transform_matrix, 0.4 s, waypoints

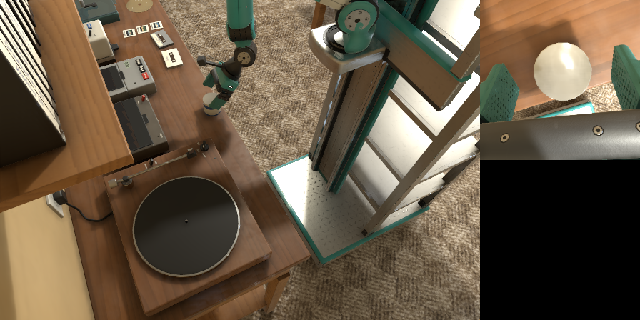R 606 -252 882, 60 -12 -79, -19 -98 0, 94. Camera 883 533 1752, -24 -49 -84, -90 43 0
matrix: 0.778 -0.189 0.599 0.606 -0.150 -0.982 -0.115 -0.252 0.610 0.000 -0.792 0.882; gripper: 0.094

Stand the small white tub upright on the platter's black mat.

matrix: 0.777 -0.189 0.600 0.614 -0.149 -0.982 -0.116 -0.253 0.611 0.001 -0.792 0.834
